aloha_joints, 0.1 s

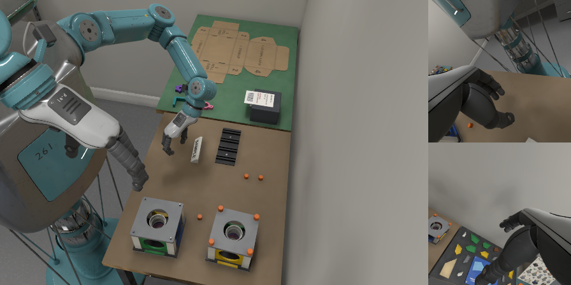R joints 120 32 -61 103 86 -115 68, 413 -138 592, 0 0 -100, 100 0 0, 96, tips 15 -12 123, 21 106 124, 4 106 125. L joints 33 71 -56 111 104 -68 -87, 286 285 111, -1 0 -100, 38 93 -1, 39, tips 15 -20 124, 21 -74 125, 4 -74 125. Torso joints 390. Base. Camera 663 -356 997, -23 61 -76, 92 39 3
[0.582, 1.247, -0.972, 1.946, 1.816, -1.188, -1.523, 0.41, 0.015, -0.020, 0.124, 0.021, -0.074, 0.125, 0.004, -0.074, 0.125, 2.097, 0.551, -1.057, 1.796, 1.497, -2.006, 1.186, 1.00, 0.015, -0.012, 0.123, 0.021, 0.106, 0.124, 0.004, 0.106, 0.125, 0.390, 0.000, 0.000, 0.000]

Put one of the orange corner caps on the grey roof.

[0.542, 1.301, -0.975, 1.831, 1.861, -1.309, -1.865, 0.38, 0.015, -0.020, 0.124, 0.021, -0.071, 0.125, 0.004, -0.073, 0.125, 2.097, 0.550, -1.057, 1.796, 1.497, -2.006, 1.186, 1.00, 0.015, -0.012, 0.123, 0.021, 0.106, 0.124, 0.004, 0.106, 0.125, 0.390, 0.000, 0.000, 0.000]
